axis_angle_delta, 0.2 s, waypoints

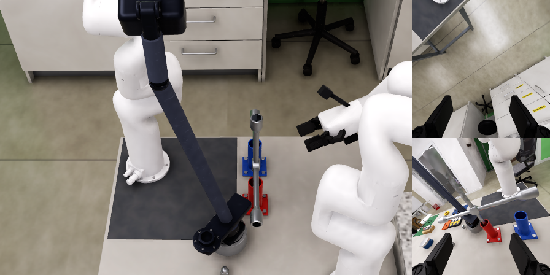R 252 -64 216, -76 59 -28, 65 61 -46, 89. L 401 532 368, 0 0 -100, 0 100 0, 89. Camera -669 -541 1437, 48 43 -76, 61 -79 -5

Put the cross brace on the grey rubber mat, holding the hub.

right position: -5.1 -1.1 -2.9; rotation: 0.04 0.79 -0.61 23.9
left position: 0.0 0.0 0.0
